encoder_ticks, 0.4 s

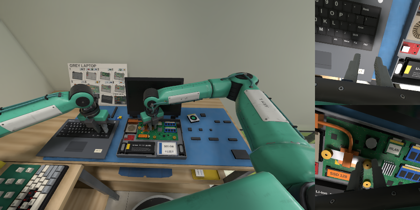R joints 91 30 -99 112 -92 82 -110, 501 -75 841, 0 1 -100, 20 -98 -1, 17. L joints 86 46 -84 118 90 -94 57, 499 178 897, -1 -1 -100, -25 -97 1, 28. Torso joints 537. Base. Camera 136 -18 1336, 73 -17 -66, -23 -97 0
3089,2395,923,3324,1001,2977,799,17,3029,2570,1092,3387,3067,981,2696,28,537,0,0,2048

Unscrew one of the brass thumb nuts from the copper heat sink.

3092,2396,919,3326,998,2974,455,0,3031,2570,1094,3387,3069,979,2696,28,536,0,0,2048
